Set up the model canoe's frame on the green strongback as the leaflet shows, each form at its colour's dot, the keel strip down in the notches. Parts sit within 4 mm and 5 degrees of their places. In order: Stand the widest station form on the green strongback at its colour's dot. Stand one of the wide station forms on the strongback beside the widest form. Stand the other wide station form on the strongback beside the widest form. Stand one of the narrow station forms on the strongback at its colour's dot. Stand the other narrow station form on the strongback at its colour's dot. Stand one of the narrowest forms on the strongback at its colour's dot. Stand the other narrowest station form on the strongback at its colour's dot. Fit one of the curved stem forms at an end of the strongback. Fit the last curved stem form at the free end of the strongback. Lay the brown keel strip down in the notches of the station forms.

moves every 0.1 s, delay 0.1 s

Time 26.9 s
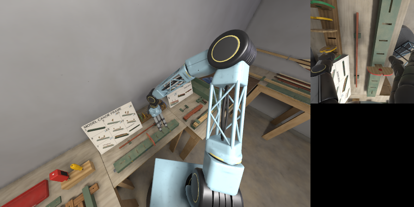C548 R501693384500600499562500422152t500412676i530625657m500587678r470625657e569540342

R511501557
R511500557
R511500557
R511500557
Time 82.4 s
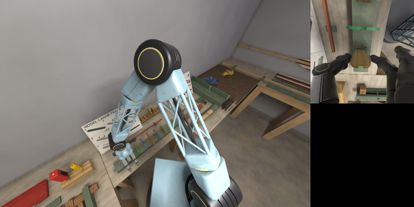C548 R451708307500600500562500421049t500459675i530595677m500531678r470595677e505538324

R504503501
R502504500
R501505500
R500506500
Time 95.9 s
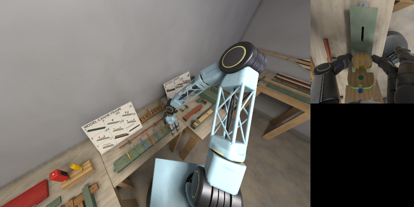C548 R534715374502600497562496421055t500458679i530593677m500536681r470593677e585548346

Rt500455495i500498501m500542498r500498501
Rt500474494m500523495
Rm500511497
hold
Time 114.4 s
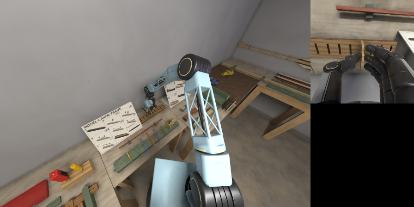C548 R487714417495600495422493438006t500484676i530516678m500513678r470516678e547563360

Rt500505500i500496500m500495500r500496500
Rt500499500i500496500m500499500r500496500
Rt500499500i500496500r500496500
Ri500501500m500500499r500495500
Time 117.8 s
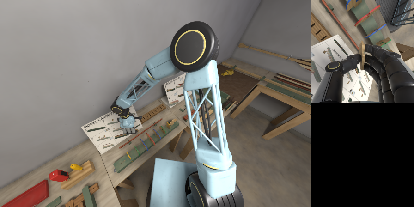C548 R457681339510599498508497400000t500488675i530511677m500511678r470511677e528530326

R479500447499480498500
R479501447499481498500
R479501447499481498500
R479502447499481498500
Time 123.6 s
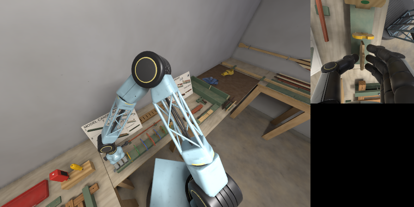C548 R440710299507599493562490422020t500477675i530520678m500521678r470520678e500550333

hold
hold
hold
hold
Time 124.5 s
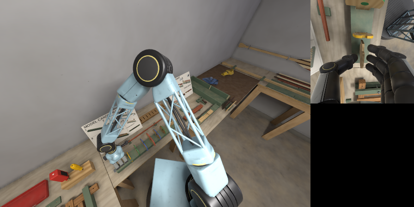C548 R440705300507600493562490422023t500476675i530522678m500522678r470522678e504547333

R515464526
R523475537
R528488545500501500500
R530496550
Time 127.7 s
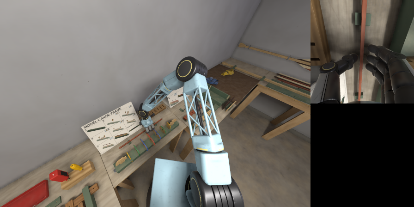C548 R484730374507600493562490422023t500476675i530522678m500522678r470522678e547568363

hold
Rt500501500i500499500m500498500r500499500
Rt500504500i500496500m500495500r500496500
hold
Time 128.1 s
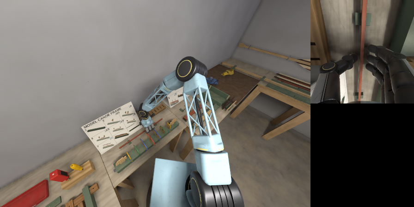C548 R484730374507600494562491422022t500476675i530521678m500521678r470521678e546568363

Rt500504500i500496500m500495500r500496500
Rt500504500i500495500m500495500r500496500
Rt500504500m500495500r500496500
Rt500504500i500495500m500495500r500496500
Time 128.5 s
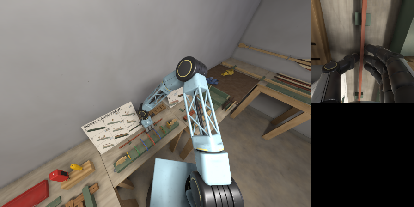C548 R484730374507600494562491422011t500481675i530516678m500515678r470516678e546568363

Rt500504500i500495500m500495500r500496500
Rt500499500i500495500m500499500r500496500
Ri500499500r500496500
Rt500499500i500501500r500495500
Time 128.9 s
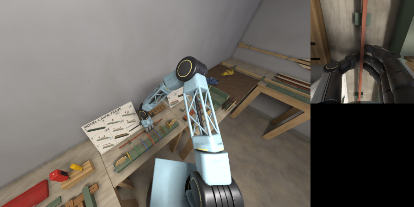C548 R484730374507600494561491422008t500481676i530512678m500512679r470512678e546568363

Rt500506498i500497499m500496499r500498499
Rt500516494i500491497m500491497r500494497
Rt500525488i500486494m500487494r500490494
Rt500525487i500486494m500486494r500488494
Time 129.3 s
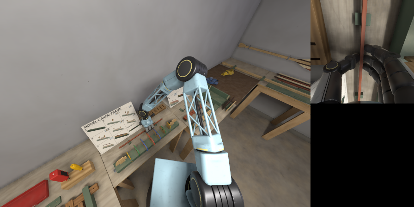C548 R484730374507600494562491422004t500484675i530510678m500510678r470511678e546568363

hold
Rt500524488
Rm500486494r500487495
R500498500
R500490500
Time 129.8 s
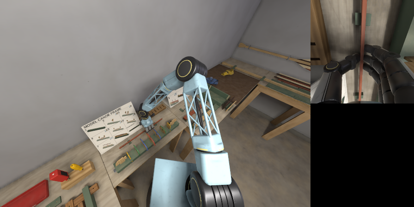C548 R484730374507600494562491422003t500484675i530510678m500510678r470511677e546568363

R500479500
R500465500
R500456499
R501450498
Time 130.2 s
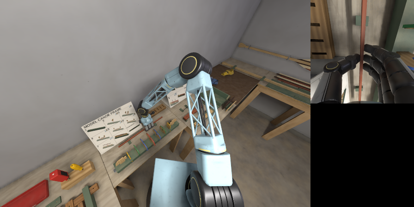C548 R484717374507600494561491422003t500484675i530510678m500510678r470511678e551559358

R504449495
R511454486
R519462476
R526476466
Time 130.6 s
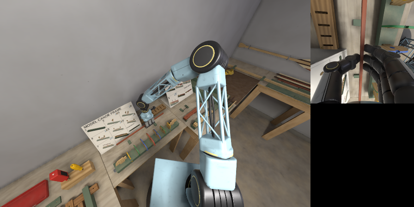C548 R488699368507600494562491422003t500484675i530510678m500510678r470511678e558545347

R530489462
R531500461
R527505465
R520510474
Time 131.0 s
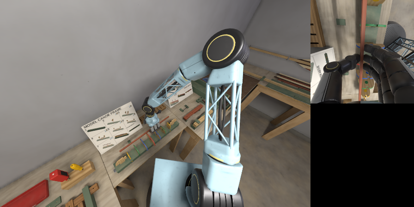C548 R500697353507600494562491422003t500484675i530510678m500510678r470511678e563536338

R512512484499500500500
R506509493
R502503498499500500500
hold
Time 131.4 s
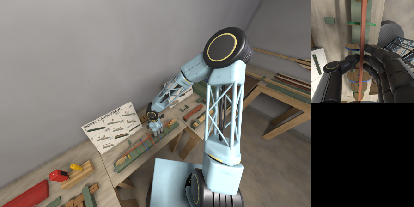C548 R503700349507600494562491422003t500484675i530510678m500510678r470511678e562536338

hold
hold
R501500500
R501501500
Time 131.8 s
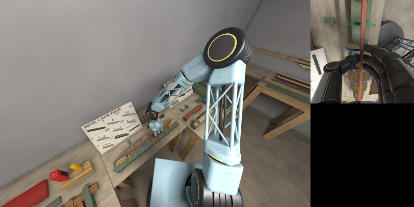C548 R503700349507600493562491422003t500484675i530510678m500510678r470511678e563536339

R501503500500501500500
R500505500
R500505500
R501505500
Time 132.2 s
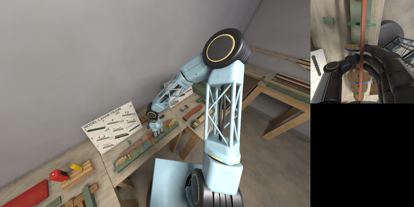C548 R503702349507600493561490421003t500484675i530510678m500510678r470511678e562537340

R501506500
R500506500
R499506500
R500505500
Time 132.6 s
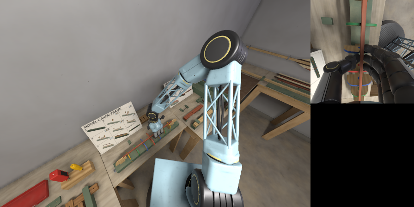C548 R503704349507600493561490421003t500484675i530510678m500510678r470511678e561539341

Rt500523489i500486494r500487494
R501501500
hold
hold
Rt500518493i500490496m500489496r500490496
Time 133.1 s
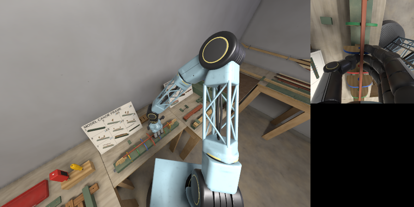C548 R503705349507600493561491421003t500484675i530510678m500510678r470511678e560539342

Rt500506498i500496499m500496499r500497499
Rt500500499i500501500m500501500r500501500
Rt500500499
Rt500500499i500501500r500501500
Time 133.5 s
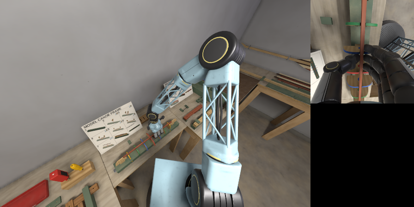C548 R503705349507600493561491421006t500482675i530511678m500511678r470512678e560539342

Rt500499500i500501500m500501500
Rt500498500i500503500m500503500r500503500
Rt500493500i500509500m500509500r500508500
Rt500489501i500512500m500512500r500512500
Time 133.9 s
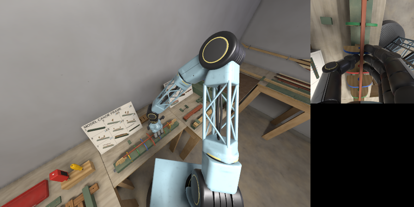C548 R503705349507600493561491421009t500481675i530513678m500513678r470513678e560539342

Rt500487501i500514500m500514500r500513500
Rt500487500i500513500m500513500r500513500
Rt500489500i500511500m500511500r500511500
Rt500493500
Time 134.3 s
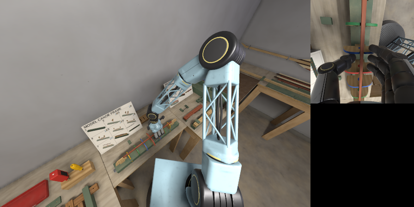C548 R503705349507600493561491421039t500467676i530529678m500529678r470529678e560539342

Rt500497500
Rt500499500
Rt500501500
hold
R500499500
R500497500
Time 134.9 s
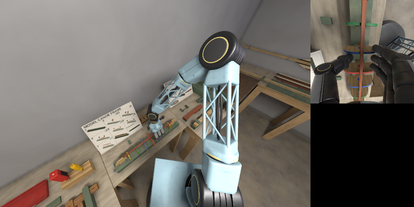C548 R503705349507600493561491421048t500463676i530534678m500534678r470534678e561539342

R500489500
R501477500
R503463499
R509455498
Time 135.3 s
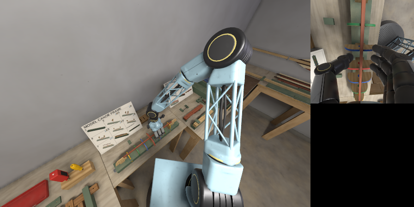C548 R504697349507600494561491421048t500463676i530534678m500534678r470534678e565534336

R519458497
R530465497
R538473496
R542479496499499500500e525480461
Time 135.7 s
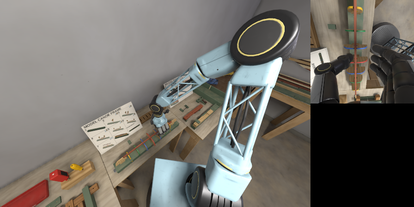C548 R512683348507600494561491421048t500463676i530534678m500534678r470534678e573525324

R543483495e521482462
R542485495e519485464
R540486495e519487467
R533489496e520493475
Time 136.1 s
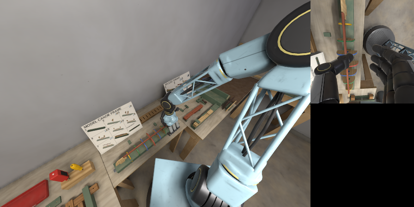C548 R531675346506600493562491422048t500463676i530534678m500534678r470534678e584516304

R525491497e522498483
R514495499e516501492
R506498500e507501498
hold
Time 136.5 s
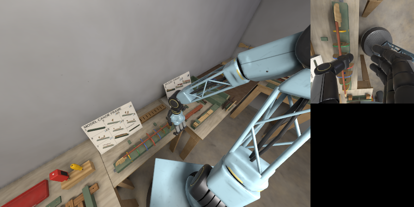C548 R538672345506600493562491422048t500463676i530534678m500534678r470534678e590516300

hold
hold
hold
hold
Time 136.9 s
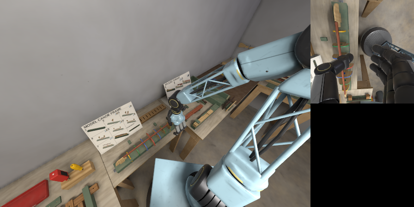C548 R538672345506600493562490422048t500463676i530534678m500534678r470534678e590516300

hold
hold
hold
hold
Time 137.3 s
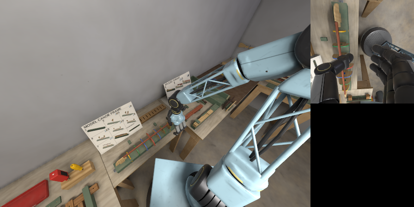C548 R538672345506600493562490422048t500463676i530534678m500534678r470534678e590516300

hold
hold
hold
hold
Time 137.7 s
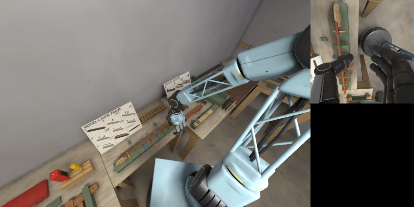C548 R538672345507600493562490422048t500463676i530534678m500534678r470534678e590516300

done
